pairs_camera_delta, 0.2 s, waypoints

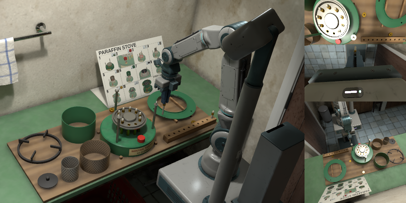R 55 -5 1718, -12 80 58, 75 -32 59, 6. Base. Camera 1253, 12 -81 -58

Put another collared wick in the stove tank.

position x=-53 y=+1 z=-18 rotation rx=-0.4 ry=-0.5 rz=-0.3 grip=-2 | base forward=+0 left=+0 turn_left=+0.0
